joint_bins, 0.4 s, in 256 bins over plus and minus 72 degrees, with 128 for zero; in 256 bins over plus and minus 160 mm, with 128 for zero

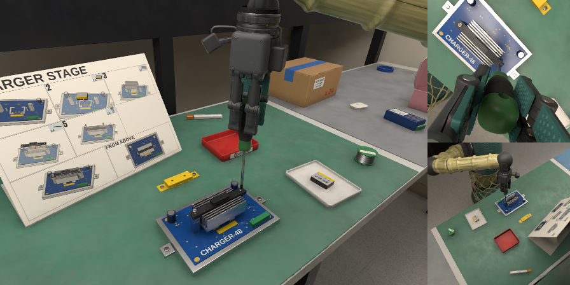R joints 123 31 85 89 -62 -101 -162, 723 -66 234, 1 1 -100, 68 -74 0, 31. Torso joints 469. Base. Camera 341 162 440, 79 -34 -51, -38 -92 3

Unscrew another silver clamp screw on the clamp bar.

130 128 127 127 130 128 145 0 128 128 128 128
